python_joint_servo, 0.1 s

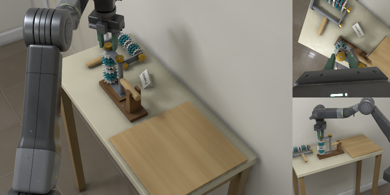R joints -31 54 41 0 84 -165, 676 290 194, 0 0 -100, 27 -96 0, 38. Torso joints 492. Camera -207 -527 1102, 58 43 -70, 59 -80 0
arm.servo_j([-0.536, 0.951, 0.716, -0.002, 1.470, -2.879])
arm.gripper.move(0.038)
torso.move(0.492)

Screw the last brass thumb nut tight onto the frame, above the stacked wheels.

arm.servo_j([-0.536, 0.953, 0.713, -0.002, 1.473, -2.879])
arm.gripper.move(0.000)
